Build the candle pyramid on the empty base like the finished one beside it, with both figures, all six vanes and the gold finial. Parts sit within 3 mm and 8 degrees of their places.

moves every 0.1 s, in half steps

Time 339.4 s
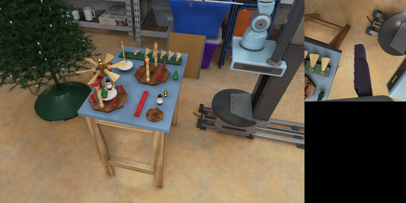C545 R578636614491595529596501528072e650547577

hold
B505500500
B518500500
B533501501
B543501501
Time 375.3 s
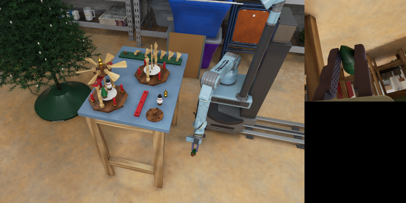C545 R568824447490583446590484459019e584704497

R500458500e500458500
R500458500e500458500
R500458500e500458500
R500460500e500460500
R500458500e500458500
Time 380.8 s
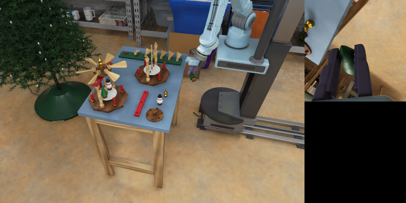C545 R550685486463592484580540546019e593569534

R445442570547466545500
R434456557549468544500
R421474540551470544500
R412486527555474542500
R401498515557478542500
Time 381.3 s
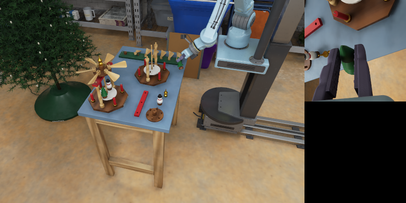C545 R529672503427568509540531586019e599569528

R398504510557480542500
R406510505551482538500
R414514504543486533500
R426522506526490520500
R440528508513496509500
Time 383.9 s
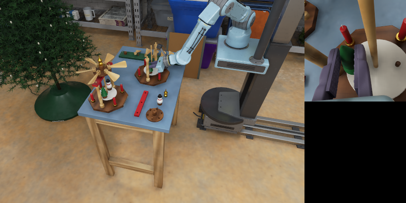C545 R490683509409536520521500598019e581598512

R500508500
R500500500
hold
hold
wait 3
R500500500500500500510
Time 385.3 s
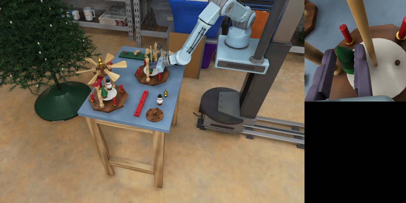C545 R490684509409537520521500598026e581598512

R528482498
R539476487500498498500
R542480473500494496500
R536490443499486488500
R528504414498478478500
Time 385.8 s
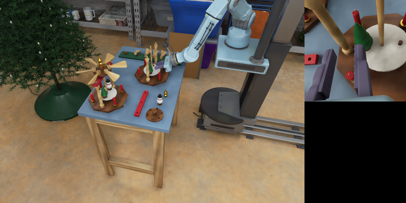C545 R500679499411543512514500599026e588591512

R522510392498472472500
R522512386500470470500
R522514386502470470500
R524514386502470470500
R520510398502474472500
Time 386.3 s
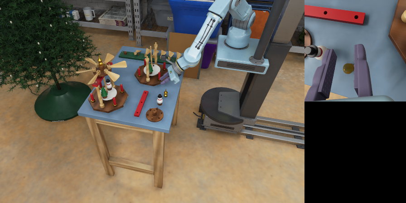C545 R506683468426566490486499599026e588591512

R518508416502478476500
R512508439501482484500
R507504461501488490500
R505504482502494494500
R502502496
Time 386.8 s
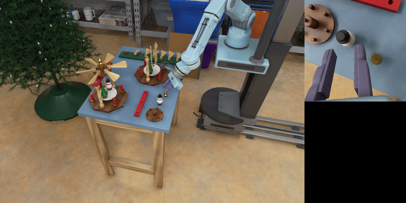C545 R509684456435574483474500597026e583595513

hold
hold
R485506491
R473512482
R468518478
R474520480
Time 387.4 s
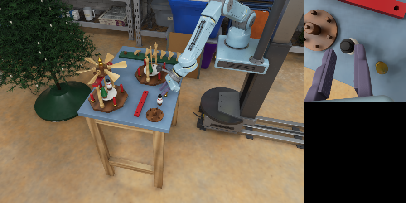C545 R504686453435574483475500597026e579601513

R485522485
R495522490
R500514496
hold
hold
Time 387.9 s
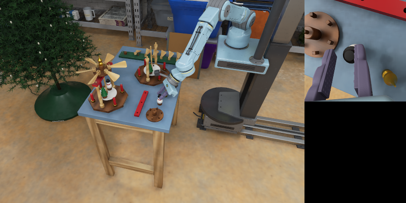C545 R502691451435574483475500597026e577606511

hold
R500500500500500500474
hold
hold
hold
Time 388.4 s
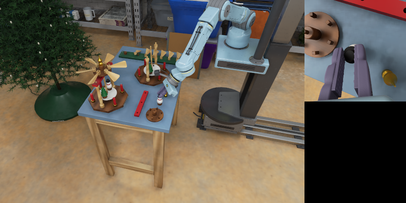C545 R502691451435574483475500597014e577606511

hold
hold
hold
hold
R500486500
R500472502
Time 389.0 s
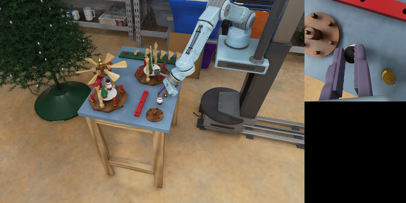C545 R502689451435574483475500597013e577605511

R501466518500506500500
R505468536500514500500
R506464558500524500500
R508458580500534500500
R511456595502538500500
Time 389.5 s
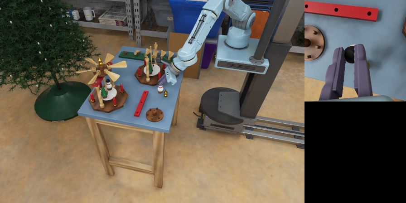C545 R504679466433574496495500600013e581594515

R512452603502540500500
R512450607502540500500
R514452609502538500500
R514458609500534500500
R514464609500528500500
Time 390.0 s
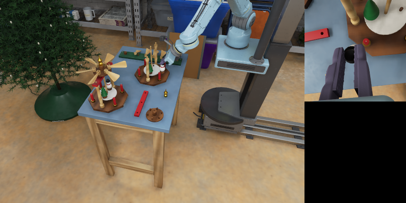C545 R508667492435574517526500597013e588578525

R512478609502518500500
R512494605502510500500
R502508586
R493518565
R479530542
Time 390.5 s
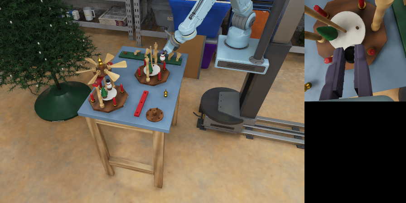C545 R509667519437574524535499594013e590571534

R470538524
R469536512
R477528508
R488514505
hold
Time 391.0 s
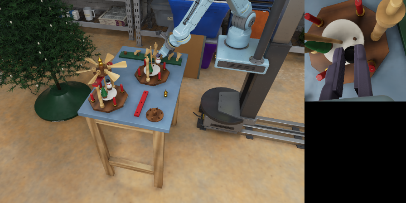C545 R503674522437574524535499594013e584576533

hold
hold
R482500503
R465500509498500500500
R465506511
R478508506
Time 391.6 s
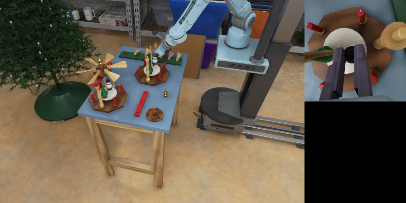C545 R497675523437574523535500594013e581578534

R488506503
hold
hold
hold
R500504500
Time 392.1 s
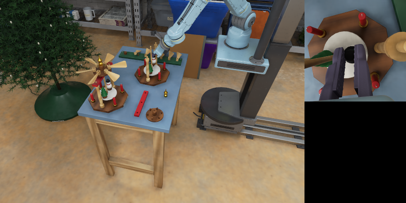C545 R496675524437574523535500594013e580579534

R500508500
R500510500
R502510500
R502510500
R500510500
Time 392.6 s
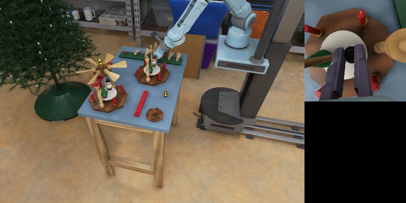C545 R496678524437574524535499594013e579581533

R500512500
R500514500
R500500500500500500500
R498492500
hold
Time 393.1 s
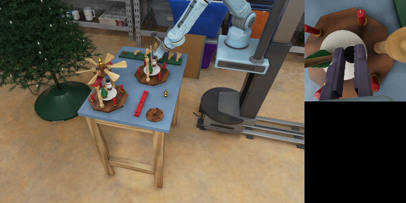C545 R496679524437574524535499594013e579581532

hold
hold
hold
hold
R500502500498500500500
R500506500
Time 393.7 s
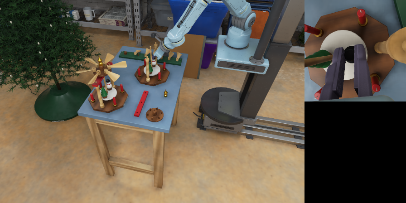C545 R496679524437574523535500594013e579581532

R500506502
R500506502
R500504500
hold
hold
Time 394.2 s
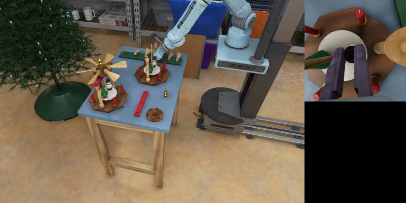C545 R496680524437574523535500594013e579582532

R500500500
hold
hold
hold
R500500500500500500510
R500500500500500500507
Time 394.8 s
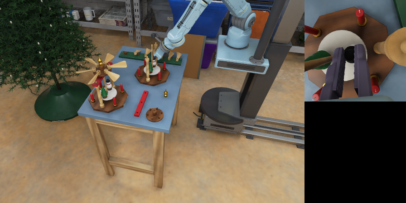C545 R496680524437574523535500594014e579582532

hold
hold
hold
hold
R514492497
R527486492
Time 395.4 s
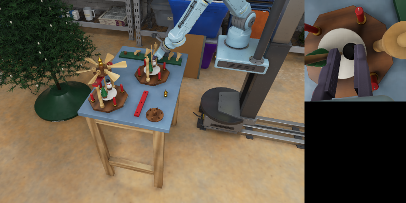C545 R498679524437574523535500594020e579581532

R537480479500496500500
R538482465500490502500
R524496440500478504500
R505512411500464506500
R494524394501454508500
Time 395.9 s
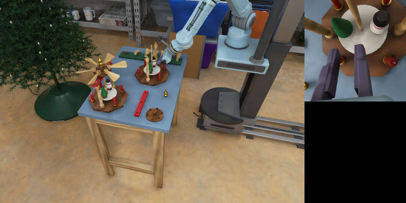C545 R503678507431572509514501599020e586579527

R492526386501450508500
R485530383502448502500
R480532389504448498500
R480526421502462496500
R485516455502476496500
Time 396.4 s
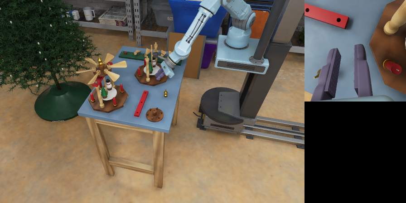C545 R499685481433572482473499596020e582589520

R486512469502482494500
R486512469504484494500
R488512469504486496500e530536446
R487508467502484496500e530540444
R481512465502482494500e517548453
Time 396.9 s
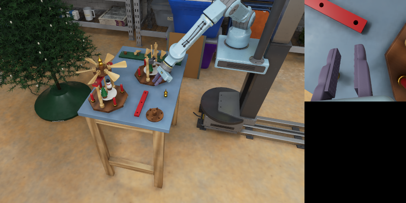C545 R495689473440576474458498591020e586598509

R472522448505474490500e495568460
R465532434511466483500e470586474
R465532438511464481500e455588491
R468526450509470485500e450582504
R471522454507474487500
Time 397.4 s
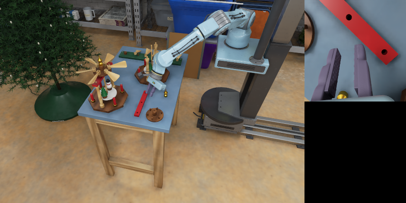C545 R487696457460585467434498575020e578619503

R477518462505478488500
R482514471505482490500
R491508485502490496500
hold
R500498498
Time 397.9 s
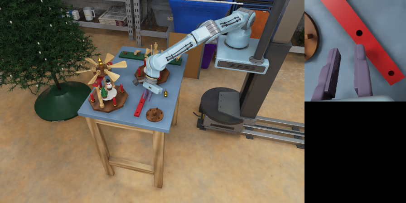C545 R484699452468588465426500567020e570633507

hold
R498500500500500500533
R487504509
R471510520
R464516527500498500500
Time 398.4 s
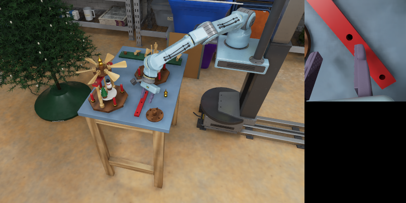C545 R480700455469588465426500567053e567636509

R466518525
R477522516
R490524505
R498516500
hold
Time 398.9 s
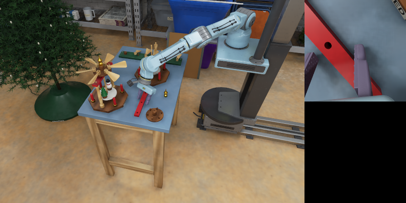C545 R476705458469588465425500567053e562644514

hold
R500500500500500500460
R500500500500500500460
R500500500500500500460
R500500500500500500461
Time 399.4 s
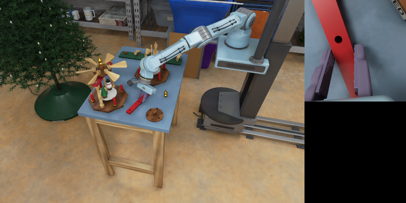C545 R476705458469588465425500567026e562644514

hold
hold
hold
hold
R500486500
R500470500
